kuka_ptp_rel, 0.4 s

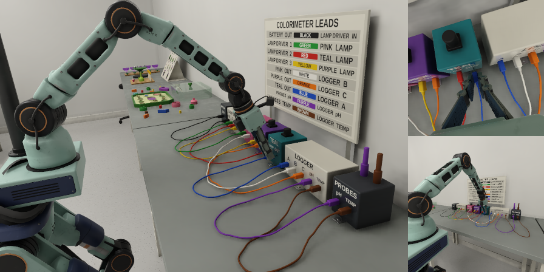R joints 15 44 11 88 -11 25 1, 700 -81 839, 42 -1 -91, -2 -100 0, 13. Torso joints 283. Base. Camera 233 -973 1266, 25 91 -33, 95 -29 -7

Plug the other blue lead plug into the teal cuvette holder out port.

PTP_REL {A1 -0.37, A2 2.78, A3 0.17, A4 -5.04, A5 0.12, A6 2.06, A7 -0.34}
GRIP(0.0)
